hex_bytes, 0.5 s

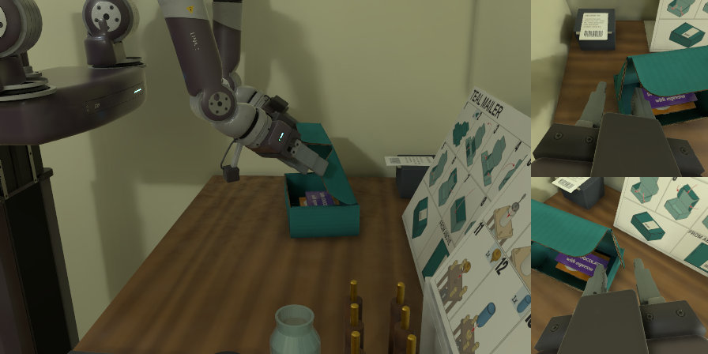R 75 269 868, 74 61 29, 49 -20 -85, 43. L 81 281 1111, 80 58 -16, -28 13 -95, 40. Base. Camera 1225, -1 31 95, 100 4 0

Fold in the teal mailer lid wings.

7F48269D788E7D57409308048118E481F7D67DB930800800800
